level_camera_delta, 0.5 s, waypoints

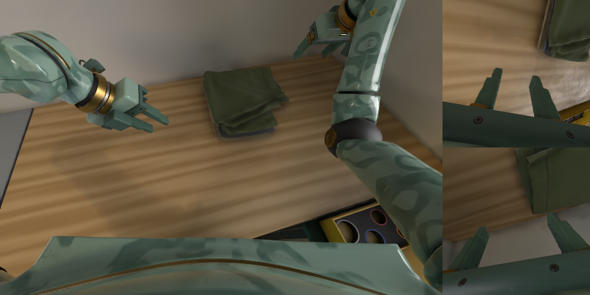R 272 302 493, -12 90 41, -98 -5 -19, 84. L -160 330 251, 43 88 21, 88 -46 13, 40. Base. Camera 1270, 0 87 49, 100 0 0

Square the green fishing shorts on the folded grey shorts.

R546493472497503501504 L500500500 B500500500
